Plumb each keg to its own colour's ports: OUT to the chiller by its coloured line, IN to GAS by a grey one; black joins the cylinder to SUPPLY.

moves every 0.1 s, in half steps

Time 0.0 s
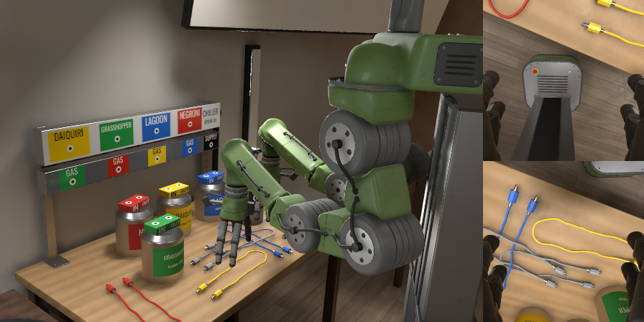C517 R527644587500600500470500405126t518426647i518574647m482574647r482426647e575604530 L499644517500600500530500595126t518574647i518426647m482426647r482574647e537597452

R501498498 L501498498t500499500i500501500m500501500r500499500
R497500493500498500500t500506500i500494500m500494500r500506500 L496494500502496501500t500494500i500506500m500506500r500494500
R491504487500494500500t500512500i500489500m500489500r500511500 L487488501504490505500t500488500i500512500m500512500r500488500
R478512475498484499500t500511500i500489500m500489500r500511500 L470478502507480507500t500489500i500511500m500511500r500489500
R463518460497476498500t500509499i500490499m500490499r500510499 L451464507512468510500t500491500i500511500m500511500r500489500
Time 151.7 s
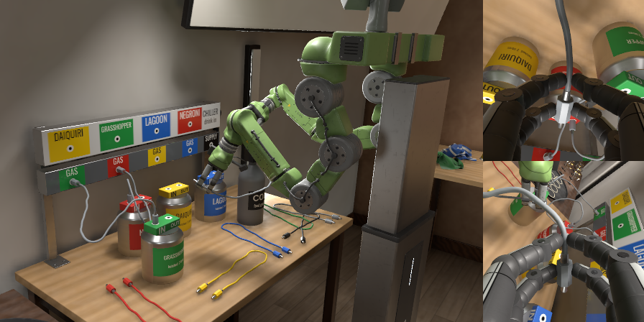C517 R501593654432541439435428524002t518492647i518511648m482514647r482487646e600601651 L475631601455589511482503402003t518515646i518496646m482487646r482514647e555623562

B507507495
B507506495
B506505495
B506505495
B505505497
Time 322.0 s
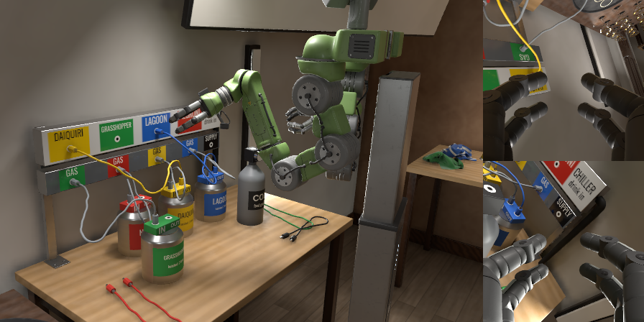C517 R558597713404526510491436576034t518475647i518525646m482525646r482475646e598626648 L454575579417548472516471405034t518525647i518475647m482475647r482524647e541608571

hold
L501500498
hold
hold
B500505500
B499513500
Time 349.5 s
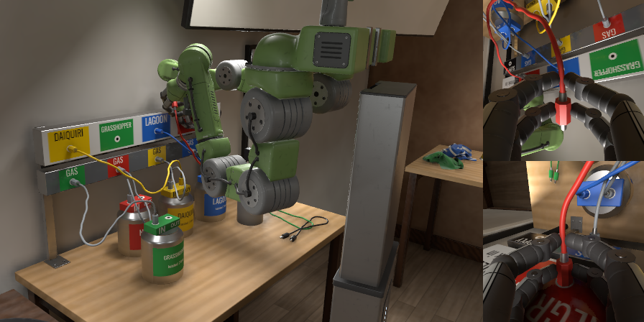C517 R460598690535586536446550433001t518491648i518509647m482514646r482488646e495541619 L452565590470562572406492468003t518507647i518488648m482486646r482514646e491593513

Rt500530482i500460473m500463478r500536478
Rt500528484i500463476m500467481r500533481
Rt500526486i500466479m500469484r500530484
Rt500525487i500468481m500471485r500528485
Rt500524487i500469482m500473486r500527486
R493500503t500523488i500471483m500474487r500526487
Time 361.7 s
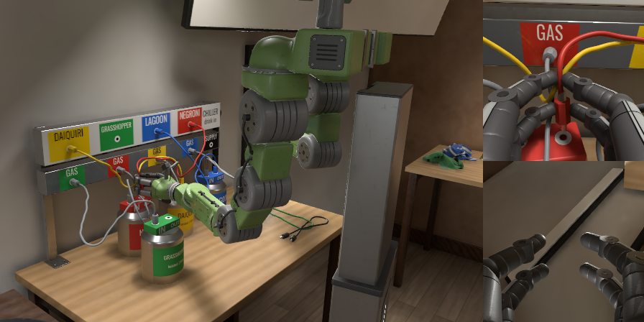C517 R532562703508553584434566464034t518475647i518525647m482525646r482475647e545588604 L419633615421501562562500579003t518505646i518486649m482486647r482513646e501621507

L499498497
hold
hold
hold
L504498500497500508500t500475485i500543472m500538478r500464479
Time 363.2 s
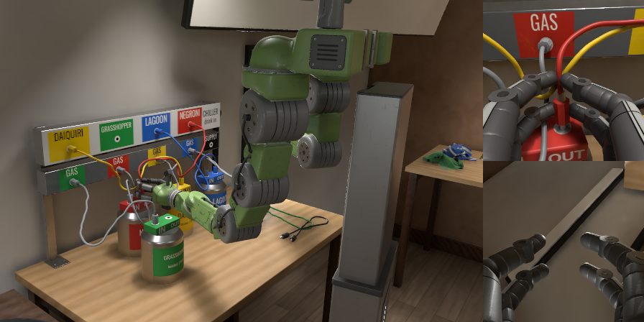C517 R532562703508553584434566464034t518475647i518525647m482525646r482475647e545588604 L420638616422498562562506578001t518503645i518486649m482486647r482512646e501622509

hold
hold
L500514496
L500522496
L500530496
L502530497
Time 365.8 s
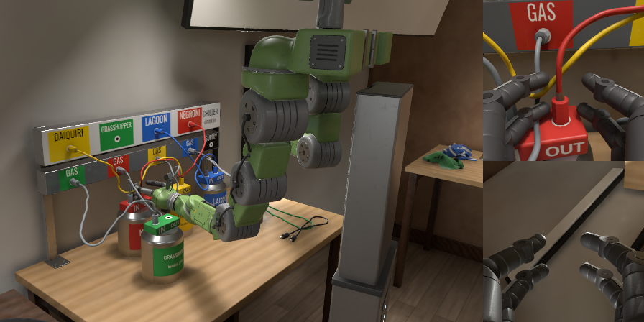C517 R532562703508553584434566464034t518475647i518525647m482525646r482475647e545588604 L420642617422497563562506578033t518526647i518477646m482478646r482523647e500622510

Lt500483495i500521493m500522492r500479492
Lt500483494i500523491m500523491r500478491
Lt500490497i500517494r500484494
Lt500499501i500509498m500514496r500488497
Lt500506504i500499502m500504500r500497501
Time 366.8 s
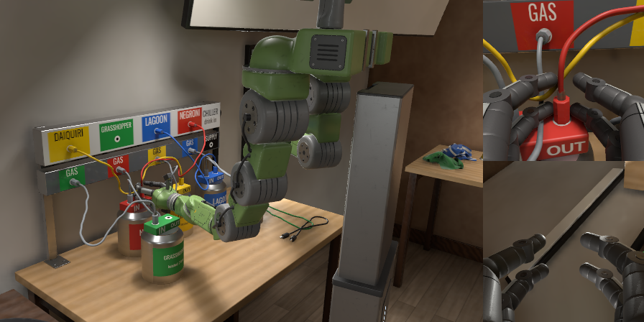C517 R532562703508553584434566464034t518475647i518525647m482525646r482475647e545588604 L420642616422497562562506578015t518516646i518486646m482483648r482515646e500622510

Li500500501
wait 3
Lr500499500
Lm500504499
hold
hold
L514506485
L528504478
L538502470
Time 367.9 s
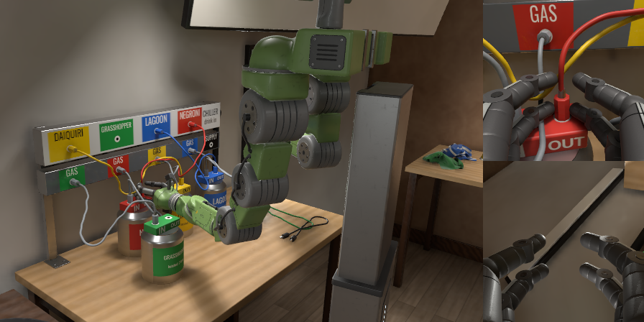C517 R532562703508553584434566464034t518475647i518525647m482525646r482475647e545588604 L422641615422497563562506578015t518516646i518486646m482483648r482514647e502623507

L543500466i500501500m500505498
L545494462t500499500
L544484464t500501500i500496500m500496500r500504500
L544484464t500504500i500493500m500492500r500508500
L544482464r500509500
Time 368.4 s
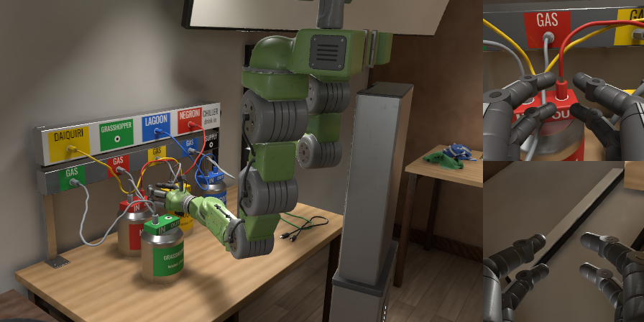C517 R532562703508553584434566464034t518475647i518525647m482525646r482475647e545588604 L432640607422499562562506578016t518517646i518484646m482485646r482515646e509627495

L541480464501500498500t500503500m500496500r500508500
L540480466502500497500
L537480467503498495500
L535482467503498495500r500501501
L530482471503498495500
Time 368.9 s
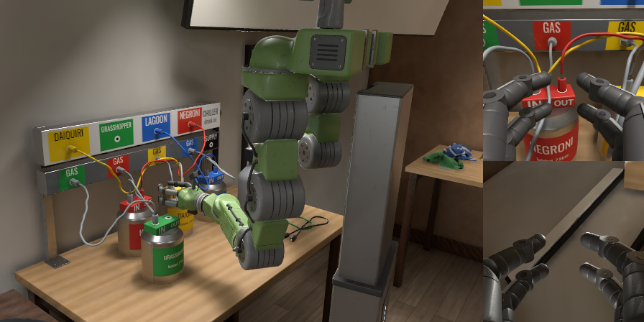C517 R532562703508553584434566464034t518475647i518525647m482525646r482475647e545588604 L444635597422501562562502578025t518520646i518479647m482480646r482524646e514627484

L525484475504500493500r500499501
L517490485r500498500
Lr500497500
hold
hold
hold
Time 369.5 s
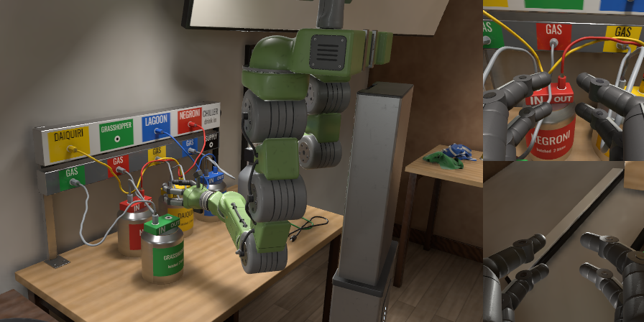C517 R532562703508553584434566464034t518475647i518525647m482525646r482475647e545588604 L447633594422502562562499578025t518520646i518479647m482480646r482521647e515627480

R495500492500498500500 L497488493503498499500t500503500i500497500m500497500r500502499
R485502486 L492474490506496499500t500505500i500496500m500495500r500504499
R471508479501494498500 L483450482513492499500t500504500i500496500r500504500
R456512472501490498500 L474430474519488500500
R446516466499490497500 L468412464524486499500
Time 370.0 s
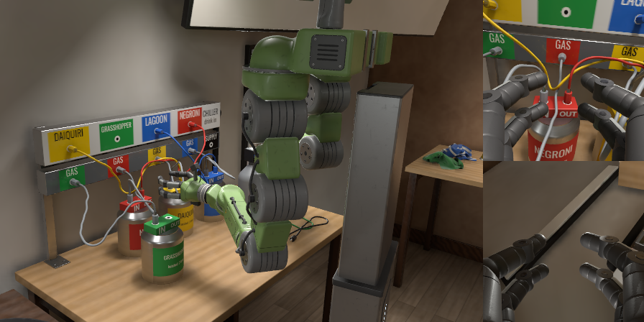C517 R526564700505553585436567462034t518475647i518525647m482525646r482475647e543590602 L444623591419498558558492581034t518525646i518475647m482475646r482525647e515626480

R441518463499488497500 L467404458527484498500
R438518459499486497500 L467398451528484496500
R439518457499486497500 L467398447530484498500
R441518456498488496500 L470402443530484498500
R442518454498488496500 L470404439530484498500
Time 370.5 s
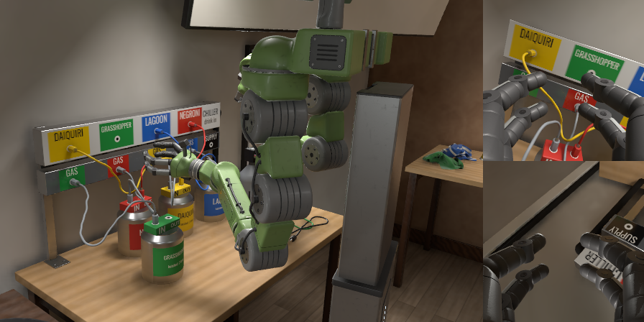C517 R509570689497554584443569454034t518475647i518525647m482525646r482475647e539594594 L435597578411487544546469583034t518525646i518475647m482475646r482525647e515625480

R442518454499486497500 L472408435530484498500
R439518455498486499500 L472410433530484498500
R439518455498486499500 L472410428530484498500
R441520456499486497500 L471414425533484497500
R439520457499486497500 L471418423533482497500
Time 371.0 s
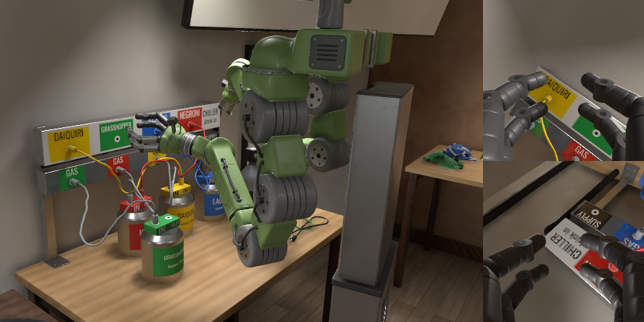C517 R493575678488555583451570447034t518475647i518525647m482525646r482475647e537597588 L427573560406480527533445577035t518525646i518475647m482475646r482525647e514622481

R438518459499486497500 L467422420533482497500e485494524
R440518460499486497500 L461432416532480494500e481492526
R439518457498484499500 L454442412530478493500e476490527
R439518457498484499500 L452452406529476492500e473486523
R442520457499486497500 L450464403529476492500e471486520
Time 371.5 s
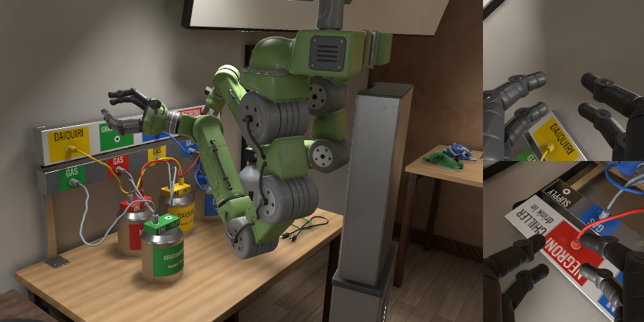C517 R475580667479556580460570441034t518475647i518525647m482525646r482475647e534599583 L415556536402481503517424562035t518525646i518475647m482475646r482525647e509620487

R443518455501488498500 L452474399529476492500e470486517
R443518455498486499500 L453482398527476491500e466488516
R448516458498488499500 L460488406524478489500
R457514463501490498500 L467492418520480491500
R470510472500492500500 L478498441513484494500
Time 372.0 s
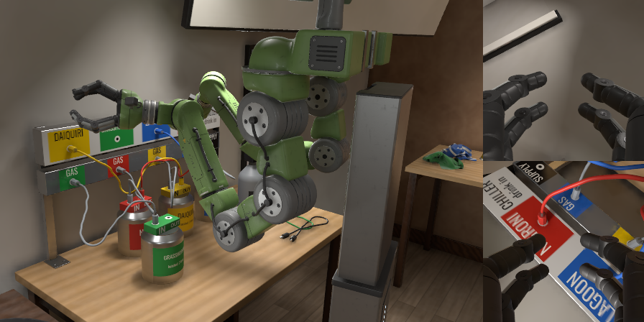C517 R461585656471556578468571437034t518475647i518525647m482525646r482475647e531600580 L403551511402491480500410544035t518525646i518475647m482475646r482525647e501617490

R485506483500494500500 L488498462509490496500
R495502492 L497498482
L503500495
hold
hold
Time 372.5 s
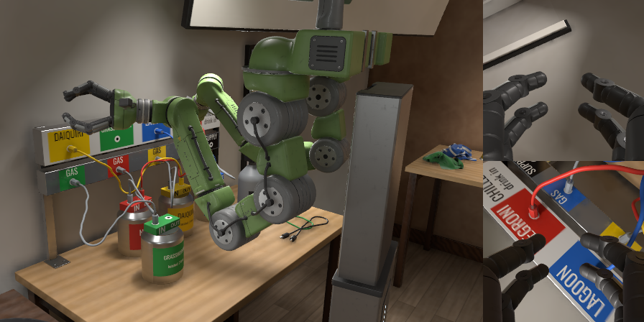C517 R458586654469556577470571436034t518475647i518525647m482525646r482475647e531600579 L402551506403493476496409541035t518525646i518475647m482475646r482525647e499616490

hold
R501498498
hold
R502498501 L503500499
hold
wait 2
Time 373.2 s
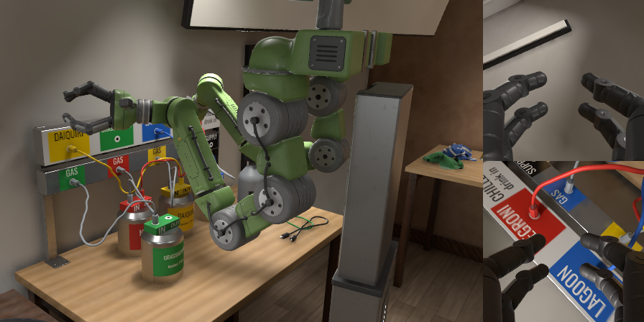C517 R458586654469556577470571436034t518475647i518525647m482525646r482475647e530600579 L402552506403493476496409541035t518525646i518475647m482475646r482525647e499616490

B499498499
B496491497
B492481493
B488471489
L514492511 B485462485
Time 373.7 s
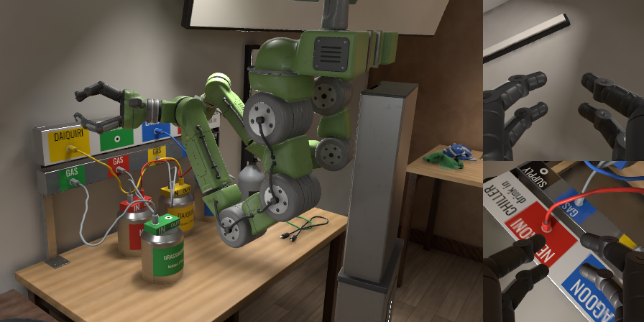C517 R468586662472556578469571437034t518475647i518525647m482525646r482475647e538600584 L408552515403493478497409541035t518525646i518475647m482475646r482525647e505616496

B482454482
B479448480
B476443478
B475441477
B474440476
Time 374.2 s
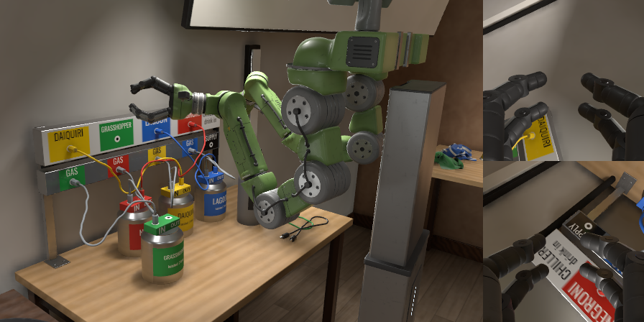C517 R506586690478556580463571440034t518475647i518525647m482525646r482475647e567600605 L434552548401493486501409541035t518525646i518475647m482475646r482525647e527616520

B475440476
B476442477
B477446479
B479451481
B482457484
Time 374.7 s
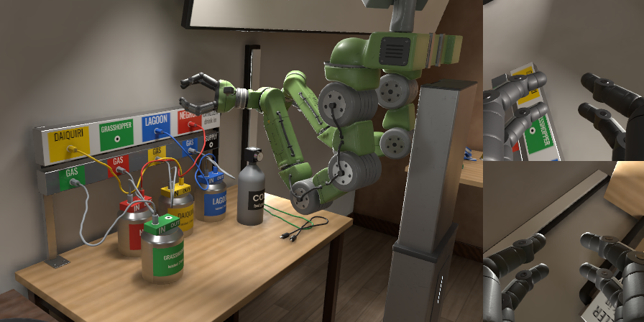C517 R545587714484556581459571443034t518475647i518525647m482525646r482475647e599600625 L463551579400493494504409541035t518525646i518475647m482475646r482525647e553616543

B486466487
B490475490
B494485494
hold
hold
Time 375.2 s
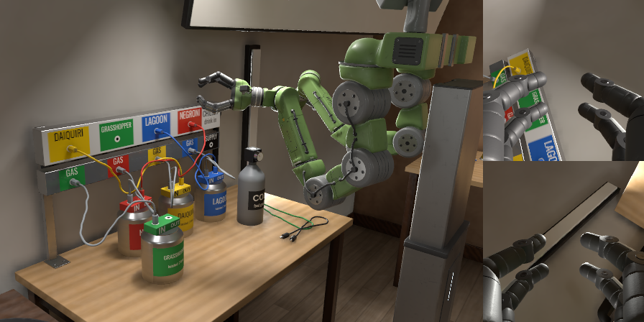C517 R558586720486556581457571444034t518475647i518525647m482525646r482475647e612600632 L472551588400493496505409541035t518525646i518475647m482475646r482525647e563616551

hold
hold
hold
hold
hold
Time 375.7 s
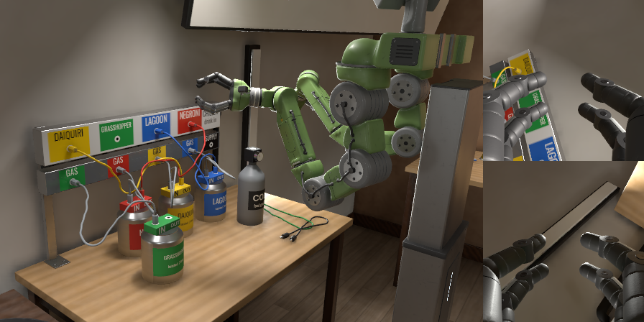C517 R557586720486556582457571444034t518475647i518525647m482525646r482475647e612600632 L471552587400493496505409541035t518525646i518475647m482475646r482525647e563616551

hold
hold
hold
R499502497 L500502496
R504510498e500512500 L504510498e500512500
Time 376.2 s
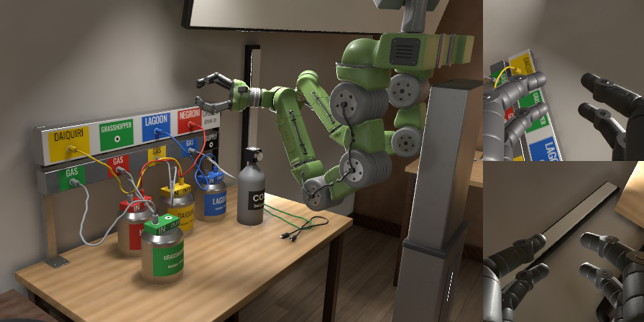C517 R557587720486556582457571444034t518475647i518525647m482525646r482475647e612600632 L471552587400493496505409541035t518525646i518475647m482475646r482525647e563616551

R504524498e499526502 L504524498e499526502
R503536499e499538502 L503536499e499538502
R501546498e500544500 L501546498e501544498
R501552498e504548498 L501552498e503548495
R501550498e501548498 L501550498e502548497
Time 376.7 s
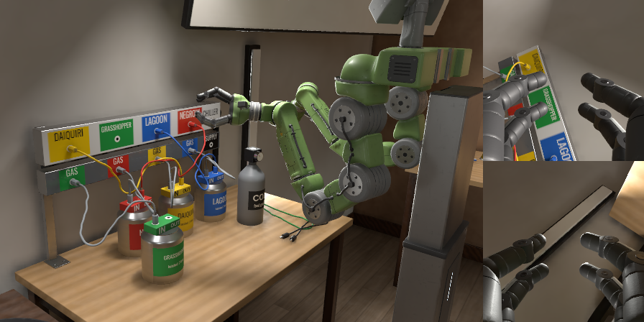C517 R557598720486556582457571444034t518475647i518525647m482525646r482475647e613611631 L471563587400493496505409541035t518525646i518475647m482475646r482525647e564626550

R501542498e499544502 L501544498e499544502
R504540498e499542502 L501540498e498544503
R504538498e499542502 L504538498e498542503
R501544498e499544502 L504542498e500544500
R501544498e499544502 L501544498e500544500
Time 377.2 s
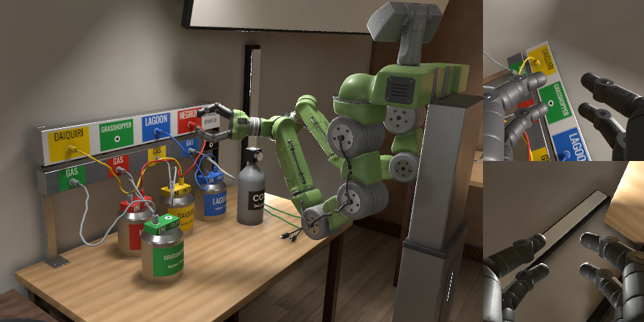C517 R557611720486556582457571444034t518475647i518525647m482525646r482475647e613623631 L471576587400493496505409541035t518525646i518475647m482475646r482525647e564638550

R501544498e500544500 L501544498e500544500
R501538498e499542502 L501540498e499542502
R501538498e497540501 L501538498e498542503
R501540498e499542502 L501540498e499542502
R501542498e499542502 L501542498e500542500
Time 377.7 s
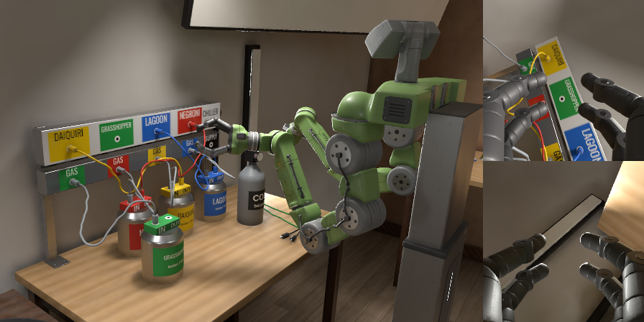C517 R557622720486556582457571444034t518475647i518525647m482525646r482475647e613634631 L471587587400493496505409541035t518525646i518475647m482475646r482525647e564650550

R501534498e496540502 L501536498e498540503
R501522498e495532504 L502524497e493534507
R503510499e496516502 L504510498
hold
hold
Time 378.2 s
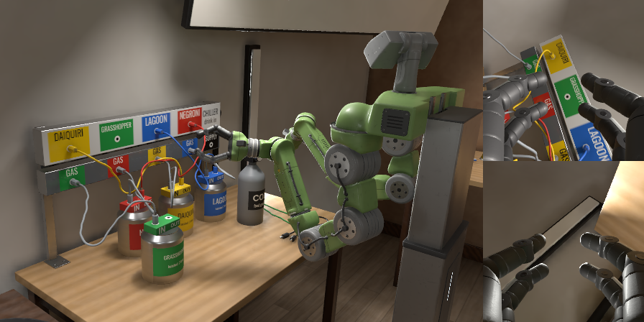C517 R557626720486556582457571444034t518475647i518525647m482525646r482475647e612640632 L471592587400493496505409541035t518525646i518475647m482475646r482525647e563656551

R502500497
L501500498
hold
R496508500494500501500
R488520500488502504500
R477542500477506507500
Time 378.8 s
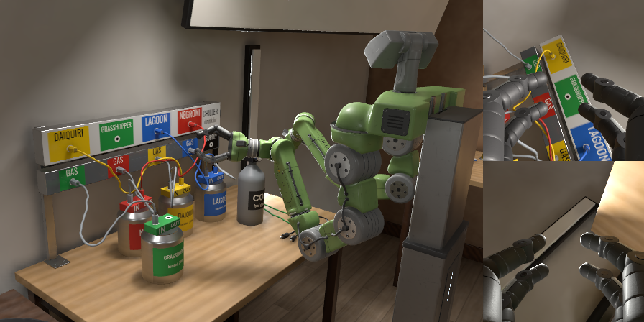C517 R556629720486559579456568441034t518475647i518525647m482525646r482475647e612640633 L471592587400493496505409541035t518525646i518475647m482475646r482525647e563656551

R464564501462508507500
R452580501449512506500
R448588500440514502500
R447590502436516500500
R447586505437518496500
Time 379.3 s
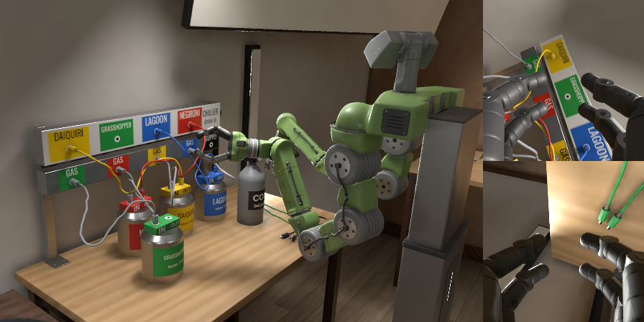C517 R543651720491589545446534423034t518475647i518525647m482525646r482475647e601628644 L471592587400493496505409541035t518525646i518475647m482475646r482525647e563656551

R456580503437522496500
R463572498438524497500
R477572495454520497500e462462564 Le499498502
R492576495474512500500e478508538 Le499498502
R499568494487506501500e494526517 Le499498502
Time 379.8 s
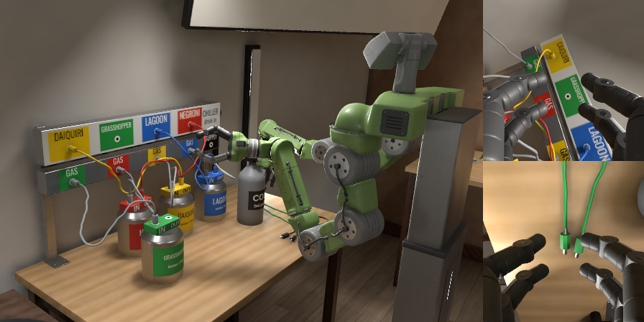C517 R535673719500600502433501426034t518475647i518525647m482525646r482475647e589615662 L471592587400493496505409541035t518525646i518475647m482475646r482525647e564656551

R500542496
R501520498502500501500
hold
R501500498
hold
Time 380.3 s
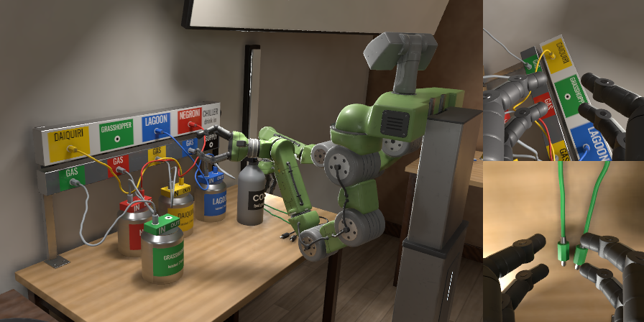C517 R535679718499600501432500427034t518475647i518525647m482525646r482475647e589618662 L471592587400493496505409541035t518525646i518475647m482475646r482525647e564656551

R502500497t500502500i500498500m500499500r500502500
R510522492t500505500i500495500m500496500r500505500
R517550487t500505500
R516556489500502500500i500496500m500496500
R509542494t500503499i500495499m500496499r500505499
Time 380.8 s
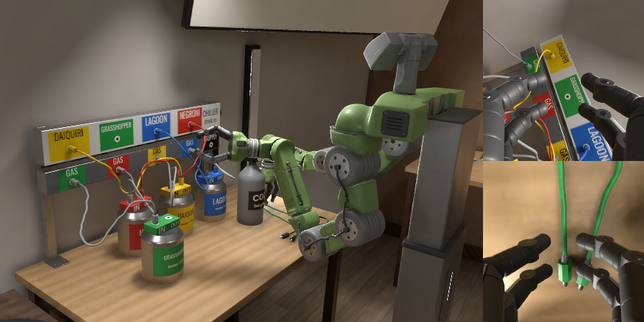C517 R537688717500600501432500427024t518480647i518520646m482521646r482480647e591623660 L471592587400493496505409541035t518525646i518475647m482475646r482525647e564656551

R502530497t500501500i500499500m500499500r500501500
R501520498m500499500
R495508504
R489502510m500500501
R489502510
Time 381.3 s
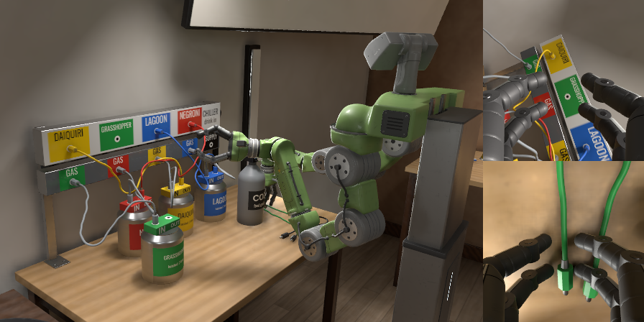C517 R536692718499600500432500427022t518481647i518519646m482519646r482481646e590624662 L471592587400493496505409541035t518525646i518475647m482475646r482525647e564656551

R494504506
hold
hold
Rt500499500
Rt500504500i500496500m500496500r500504500
Rm500495500
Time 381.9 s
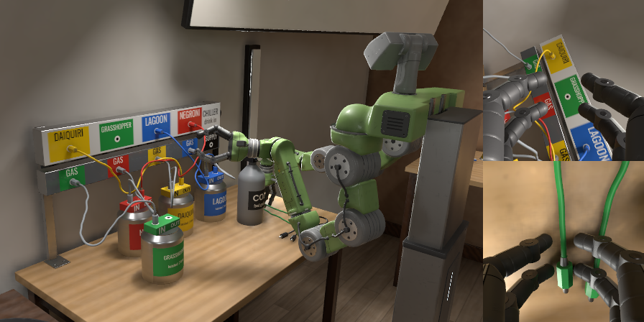C517 R535692719499600501432500427019t519483647i518518646m482518647r482483647e589623663 L471592587400493496505409541035t518525646i518475647m482475646r482525647e564656551

Rt500505500i500496500m500495500r500505500
Rt500505500i500496500m500495500r500505500
Rt500505500i500496500m500499500r500500499
Rt500505500i500496500r500499500
Rt500505500i500496500
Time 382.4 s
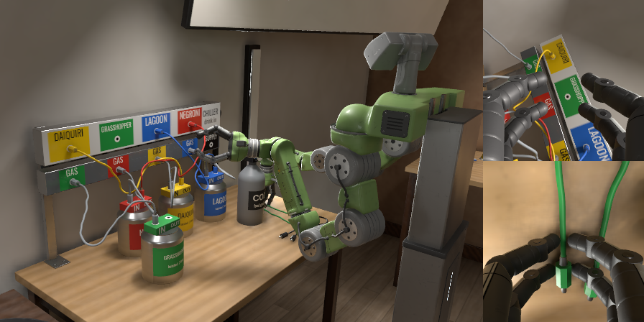C517 R535692719499600501432500427006t519490647i518512646m482516647r482483647e589623663 L471592587400493496505409541035t518525646i518475647m482475646r482525647e564656551

R502504497500500500500t500505500i500496500
Rt500505500i500495500
Rt500506500
Rt500507499i500494499
Rt500506499i500493499
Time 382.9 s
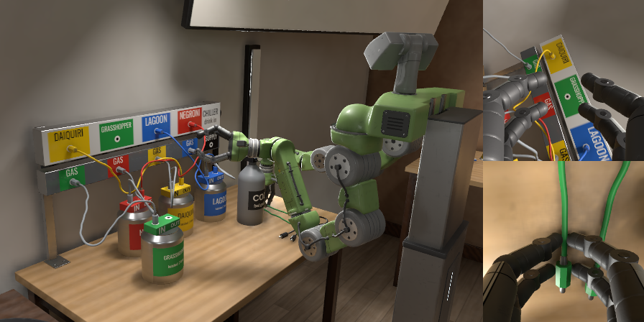C517 R535692719499600501432500427003t519492648i518511648m482516647r482483647e589623663 L471592587400493496505409541035t518525646i518475647m482475646r482525647e564656551

Rt500508496i500490496m500492497r500508497
Rt500515493i500481491m500483493r500517493
Rt500521489i500473486m500476489r500525489
Ri500473486m500476489
hold
hold
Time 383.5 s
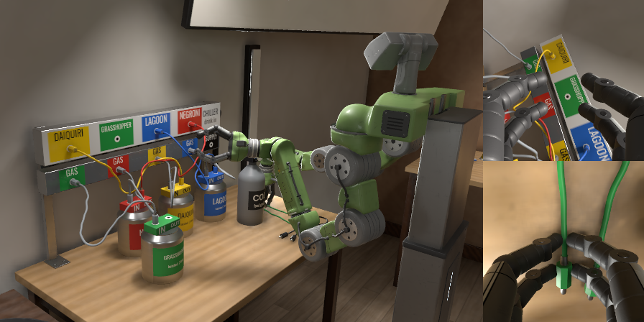C517 R535692719499600501432500427002t518492648i518511648m482514646r482486646e589622663 L471592587400493496505409541035t518525646i518475647m482475646r482525647e564656551

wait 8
R501494494500498500500 L498500492504500498500
R500478493503494499500 L498502485508498495500
R497448493506492501500 L496504472513496494500
R499420490507490504500 L494504456520496491500
R503400488506492513500 L494504446526496488500
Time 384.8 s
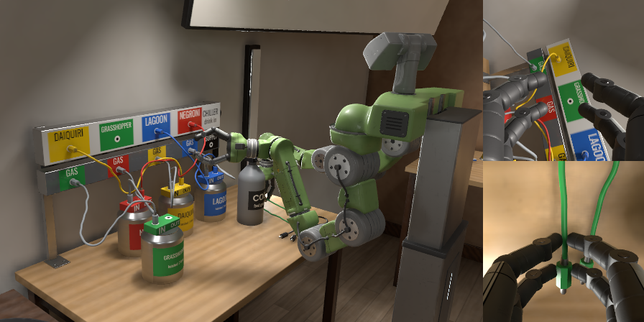C517 R534682718498600504436502423002t518493648i518511648m482514646r482486646e590622660 L470593582400498494500405532035t518525646i518475647m482475646r482525647e563656550

R510392488503496525500 L496506443528494485500
R523394474499498532500 L497508444530494486500
R534398460498498537500 L499508445530494486500
R542404448497498543500e573520459 L499508445530494486500e493494496
R550410444495498546500 L499506445532492487500e484488492
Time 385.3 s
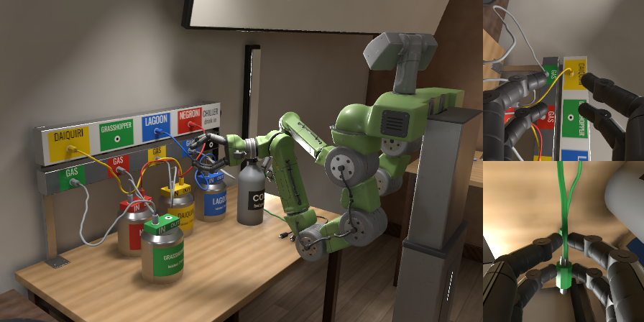C517 R540655710468595505440484422002t518493648i518511648m482514646r482486646e606623651 L469595567401513491487401505035t518525646i518475647m482475646r482525647e560654548

R557414444491500551500 L499508445532492487500e482490496
R560416446488502554500 L501506446532492487500
R561418444485504554500 L499508445530490486500
R562420442485502554500 L497508444529488488500
R561420441484498551500 L497510441529488488500
